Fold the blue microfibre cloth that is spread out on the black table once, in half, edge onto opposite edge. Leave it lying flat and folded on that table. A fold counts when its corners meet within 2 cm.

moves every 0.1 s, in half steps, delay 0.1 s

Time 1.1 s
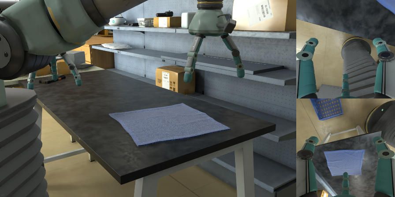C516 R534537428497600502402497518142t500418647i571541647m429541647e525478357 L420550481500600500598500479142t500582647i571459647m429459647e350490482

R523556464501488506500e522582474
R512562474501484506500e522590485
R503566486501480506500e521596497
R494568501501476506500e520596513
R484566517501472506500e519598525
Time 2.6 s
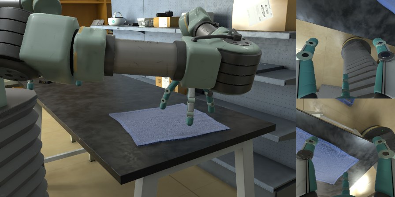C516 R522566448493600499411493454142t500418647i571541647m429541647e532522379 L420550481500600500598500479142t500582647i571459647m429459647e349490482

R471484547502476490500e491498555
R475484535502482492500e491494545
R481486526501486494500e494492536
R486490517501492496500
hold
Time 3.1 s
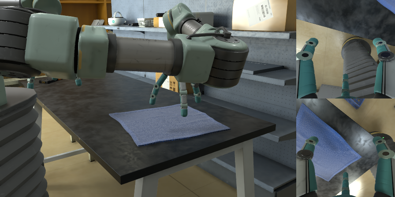C516 R517564458499600499419499441142t500418647i571541647m429541647e530522390 L420550481500600500598500479142t500582647i571459647m429459647e350490482

R495494503500498498500
hold
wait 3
R499496498
R497494497
hold
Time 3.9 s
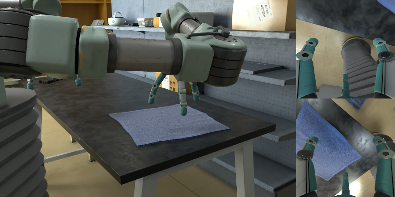C516 R516563459500600499420500440142t500418647i571541647m429541647e530522392 L420550481500600500598500479142t500582647i571459647m429459647e350490482

R497494497
hold
hold
R495498503502496500500t500503501i496498502m504498502 L499498498t500497501i496502502m504502502
R493498511502490500500t500512504i485491505m515491505 L501498496500502500500t500488504i485509505m515509505
R490500518500484500500t500505500i496498500m504498500 L504500493500504500500t500495500i496502500m504502500
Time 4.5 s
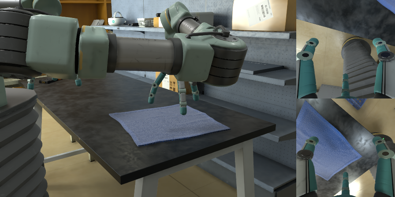C516 R516563459500600500421500439142t500420647i569540648m431540648e530521392 L420550481500600500598500479142t500581647i569460647m431460647e350490482

R488500526500478500500 L506502493500506500500
R486502534500472500500t500498498i504502497m496502497 L506502491500508500500t500502498i503498497m497498497
R484504541500468500500t500501499i500500498m500500498 L508502492500508498500t500499499i500500498m500500498
R481506547500464498500t500504499i498499499m502499499 L511502488500508498500t500496499i498502499m502501499
R480510551500462498500t500505499i497498499m503498499 L511504488500508500500t500495500i497502500m503502500
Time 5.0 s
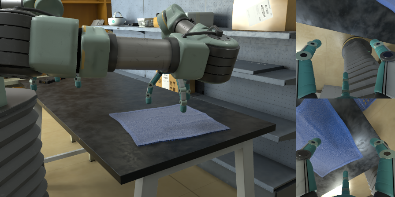C516 R514564466500600500435499424132t500425647i564537647m436537647e528521398 L422551479500600500596500474133t500575647i564463647m436463647e351491482

R479512553500460500500t500505500i496498500m504498500 L513506487500510500500t500495500i496502500m504502500
R479514553500460500500t500507500i496498500m504498500 L514508485500512500500t500493500i496502500m504502500
R477516552502458500500t500507500i496497500m504497500 L516510483500514500500t500492500i496502500m504502500
R477518554502458499500i496498500m504498500 L516510483500514500500t500495500i493504500m507504500
R477522554502458500500t500506500i496498500m504498500 L519512482500514500500t500494500i496502500m504503500
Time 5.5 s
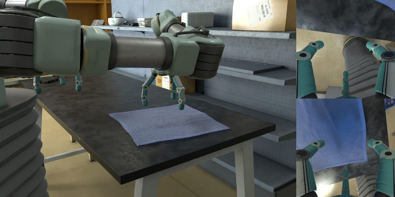C516 R509568479500600500462500407117t500435647i559534647m441534647e523522410 L426553476500600500594500465118t500565647i559466647m441466647e355492482

R479526557500460500500t500503500i496498500m504498500 L521512482500516498500t500494500i493504500m506504500
R479532557500460500500t500499500i496497500m504497500 L521514482500516498500t500494500i496502500
R479536557500460498500t500499500i496497500m504497500 L519516482500516500500t500494500i496502500m504502500
R477544554502462499500t500501500i496498500m504498500 L519518480500516500500t500495500i496502500m504502500
R480550549502466500500t500503500 L519518480500516500500t500494500i496503500m504502500
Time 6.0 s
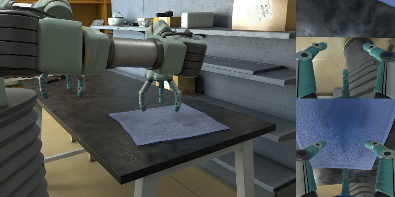C516 R504577493500600500497500400106t500438647i553530647m447530647e515524424 L431557472500600500588500453100t500555647i551470647m449470647e362494480

R483554539502472500500i495497500m505497500 L521518480500516498500i496503500m504502500
R487552528500480500500t500511501i485491500m515491500 L521520482500516500500i496503500m507504500
R492544517500488498500t500502500i497498500m503498500 L521520482500516500500t500496500i496502500m504503500
R494532507t500499500i504502500m496502500 L521520482500516500500t500494500i493504500m507504500
R489516504 L519520482500514498500t500496500i496502500
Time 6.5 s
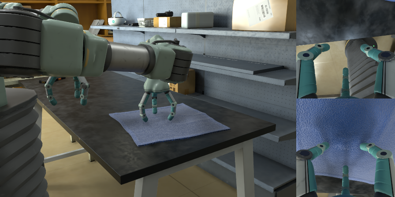C516 R502588500500600499512499401092t500443647i546526647m454526647e509529430 L436562468500600500581500442085t500549647i545474647m456474647e367497479

R481506504502502500500 L519522482500514498500t500496500i493504500
R468500505500504500500i504502500m496502500 L516522483500514500500t500495500m504502500
R455500508500506500500i503502500m496502500 L516520485502514500500m504503500
R442500511500510500500m495502500e474514525 L513518487500512500500t500495500i496502500m504503500
R433500515500512500500m495502500e469514526 L513516487500510498500t500495500i496502500m504503500
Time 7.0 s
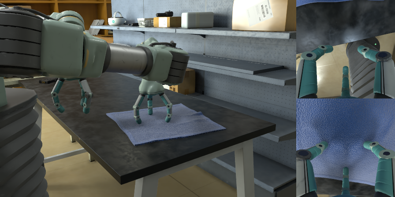C516 R497589501500600500510500400100t500442647i551529647m452529647e507530431 L440567465500600500575500434072t500543647i539478647m461478647e371499478

R426500516500512500500t500498500m494501500e466512529 L511516488500508500500t500495500i496502500m505502500
R425500515500512500500e466506531 L509514488500508500500t500495500i493504500m508504500
R431500513500510500500m494501500e468502530 L508512492500508500500t500495500i495503500m505502500
R440500511500510500500e471498526 L506510493t500494500i493504500m505503500
R451500509500508500500t500498499m494501499e477496519 L506508493500506498500t500494500m505503500
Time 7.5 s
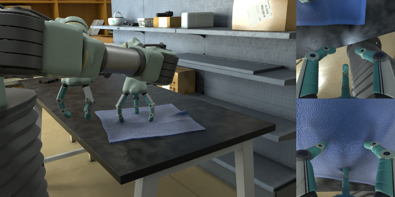C516 R482589505500600500501500400101t500441647i551530647m450530647e501531437 L443571463500600500570500429056t500535647i531482647m469482647e375502476

R462500505 L503504495t500495500i495503500
R475500502 Lt500498500i498501500
R486500499500502500500 Lt500492498i490506497m509505497
Rm496500500 L499498498t500499500i499501500m502501500
hold
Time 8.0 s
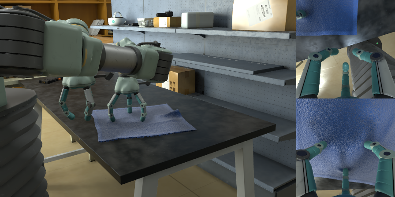C516 R476589507500600500498500400104t500440646i552530647m448530646e498530440 L444572462500600500569500428038t500527646i523487646m476486646e376503476

Rm497500500 Lt500503501i503498501
Rt500500501
hold
Rm498500500 L496496499
L494496499
Rt500501500m498499500
Ri500499500 L497496497
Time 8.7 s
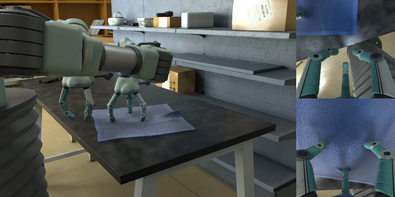C516 R476589507500600500498500400104t500440647i552530647m448530646e498531440 L444572462500600500569500428042t500529647i525485646m475485647e376503476

Rm499499501
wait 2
R500486498500500500500 L505500497t500497499i497501499m503502499
R505474495500498500500 L511502496t500490497i489507496m512507496
R517458490500492500500m499500500 L514504495t500495500i496502500m504503500
R531450481500486500500t500503500i497499500m502500499 L514504495t500497501i498501501m502502501
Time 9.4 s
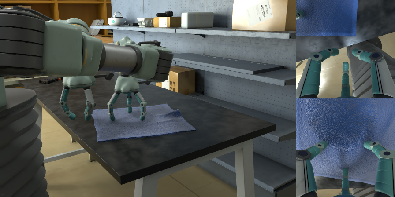C516 R476587506500600500499500400103t500441647i552529647m447529647e500528439 L445573462500600500569500428030t500523645i520488645m481489645e377503475

R550452473500478500500m503500499 L514504495500498500500t500501501i500500501m500500501
R566458464500472500500t500504500i495498500m504499500 L514504495t500492497i490506496m511506496
R577470461500468500500i495498500m505498500 L512504494t500499500i499501500m501500500
R579478459500466500500t500506500i495497500 L512504494t500496499i496502499m505502498
R575486460500466500500t500502500i496497500m504498500 L511504496t500504502i504498503m495497503
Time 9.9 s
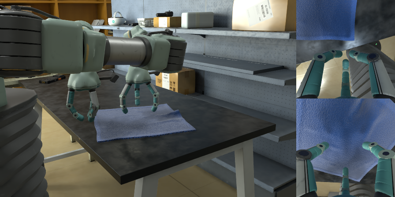C516 R488579501500600500515500401095t500445647i547527646m451528647e508522433 L448574461500600500570500428018t500518645i515491644m486492644e380504474

R571488461500468500500t500505500i496497500m504497500 L511504496i503498502m496498502
R568490465500470500500t500507500i496497500m504497500 L509504496t500503501
R565492466500470500500t500506500i495498500m507496500 L509504496500498500500
R563494469500472500500t500504500i495498500m504498500 L509506496
R558496471500474500500t500505500i496498500m507496500 L509506496
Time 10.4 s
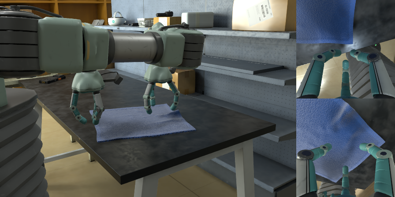C516 R505577492500600500540500408080t500453647i541524646m457524647e516519423 L451575461500600500570500428027t500522647i519489647m482489647e383505472

R554498472500476498500t500505500i496497500m504498500 L507506496
R550498471500478498500t500505500i496497500m507496500 L507504496
R547498474500478500500t500505500i496498500 L505504497
R545500476500480500500t500505500i493496500m507496500 L505504497
R542502477500482500500t500505500i496498500 L505506497
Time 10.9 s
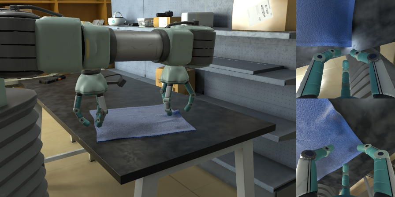C516 R519577486500600500558500419063t500460647i535520647m466520647e521517414 L454577460500600500570500429027t500522647i519489647m481489647e385507471

R538504478500484500500t500505500i493496500m505497500 L505506497
R535504482500486500500t500505500m505497500 L505504497
R533504483500488498500t500509500i493496500m505497500 L503504497
R526506484500490498500t500505500m505497500 L500504498
R522506485500492500500t500505500i496498500m505497500 L500504498502498500500
